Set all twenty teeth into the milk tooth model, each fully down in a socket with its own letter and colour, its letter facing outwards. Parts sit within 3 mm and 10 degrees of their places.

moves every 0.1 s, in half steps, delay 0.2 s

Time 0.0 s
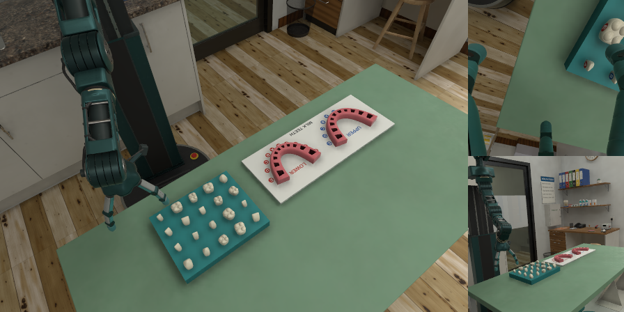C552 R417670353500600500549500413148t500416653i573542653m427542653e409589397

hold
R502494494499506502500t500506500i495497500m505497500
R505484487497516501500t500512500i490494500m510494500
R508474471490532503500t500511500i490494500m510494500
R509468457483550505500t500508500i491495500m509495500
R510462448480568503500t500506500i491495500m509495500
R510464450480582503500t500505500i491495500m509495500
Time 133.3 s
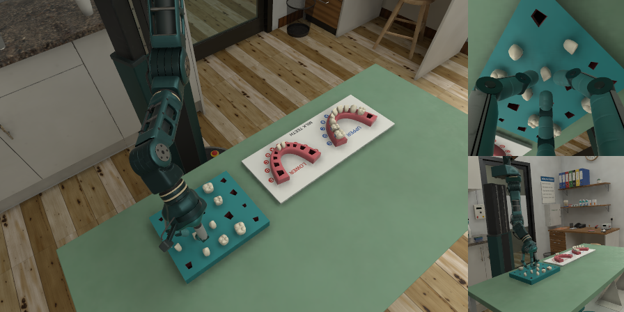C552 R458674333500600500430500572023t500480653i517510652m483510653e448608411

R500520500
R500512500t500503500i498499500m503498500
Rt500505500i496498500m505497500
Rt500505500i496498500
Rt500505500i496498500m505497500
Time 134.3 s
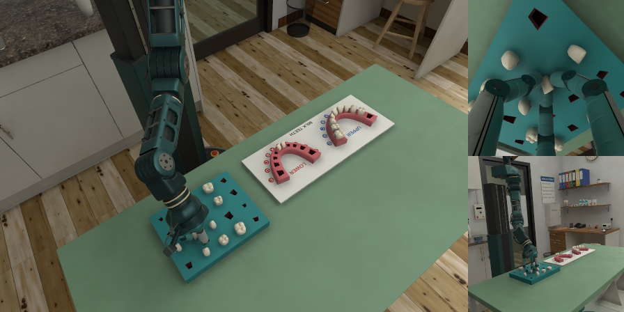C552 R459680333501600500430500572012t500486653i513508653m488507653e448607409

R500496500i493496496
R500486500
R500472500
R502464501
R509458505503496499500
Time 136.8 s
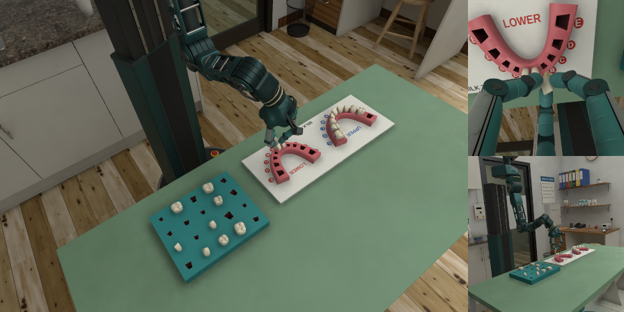C552 R515666399500600500400500504010t500487652i512507652m489506652e459625451

hold
hold
R503512499500498500500
R504524501500496500500
R504530501
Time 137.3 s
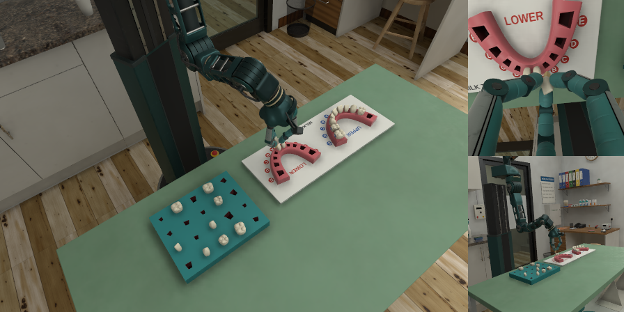C552 R515666399500600500400500504010t500487652i512507652m489506652e459625451

R502530501
R500528500
R497528501
R498524499
R498520499i494496497m509495495
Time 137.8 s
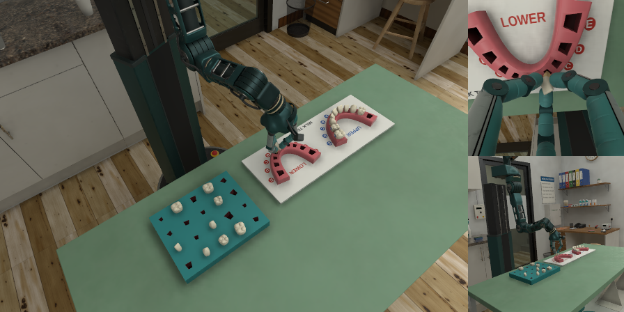C552 R515673399500600500400500502010t500487652i512507652m489506652e458625452

R498516499
R500512500
hold
R500502500
hold
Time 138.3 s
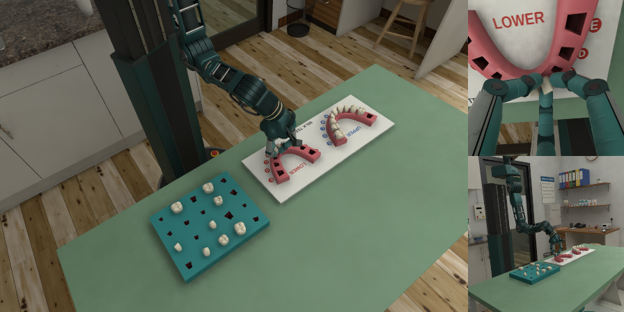C552 R515678399500600500400500502010t500487652i512507652m489506652e458625452

hold
Rt500503499i497498499m504497498
Rt500499500i499500500m501500500
Ri501500500m499500500
Rt500498500i501501500m499501500
Rt500498500i502501500m498501500
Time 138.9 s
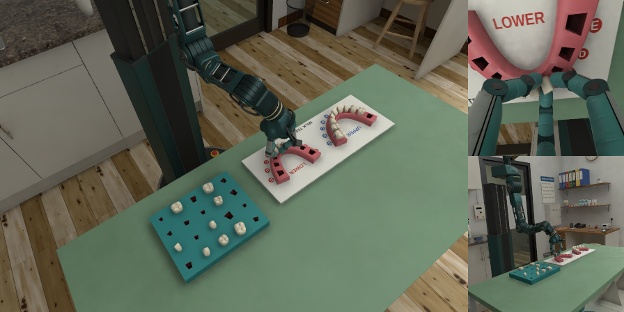C552 R515678399500600500400500502012t500486653i513507652m489507652e458625452

Rt500497500i503502500m497502500
Rt500496500i504502500m496502500
hold
Rt500497500i503502500m497502500
hold
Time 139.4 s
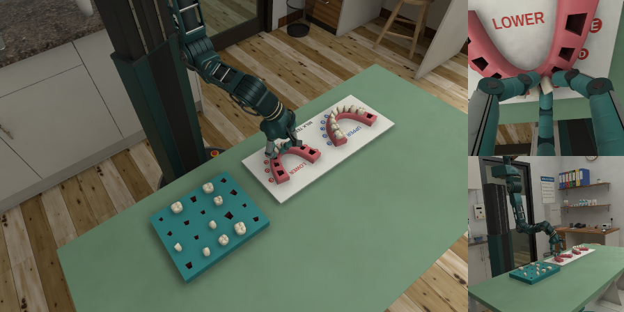C552 R515678399500600500400500502017t500483652i515509652m486508652e458625452

R500496500t500495500i505503500m494503500
R500488500t500497501i505503501m494503501
R500476500t500499501i502501501m497502501
R501468498t500501500i499499500m500500501
R498464493i498499500m502499500
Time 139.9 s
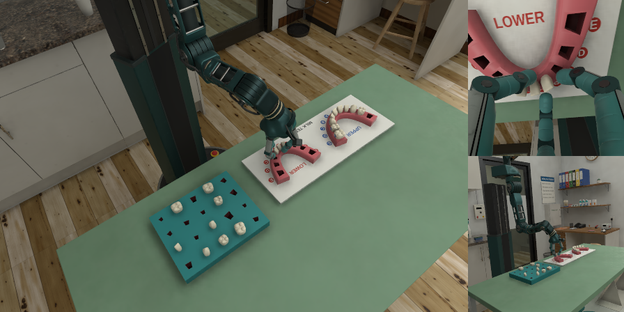C552 R515678399500600500400500502029t500478652i520512652m481511652e458625452

R494466483500502500500i498499500
R485468460501506498500t500501500i499499500m502499499
R475470435499510497500t500505499i495497498m506497498
R461478415500514500500t500500501i499500500m501500500
R447488406502516501500t500499501
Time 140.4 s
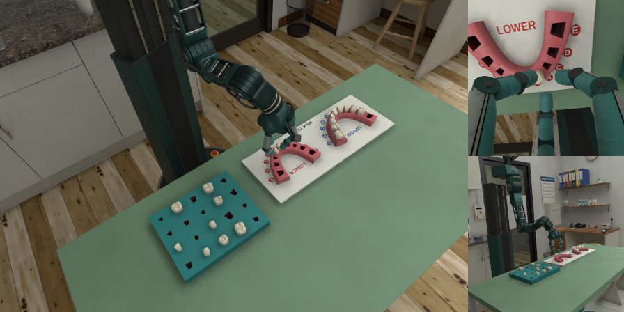C552 R514669395501600500400501504027t500479652i519511652m481511652e459625449

R436496402503516503500t500498500
R429500402503516503500
R427500403502518501500
R422500404500518500500
R417500406497518501500
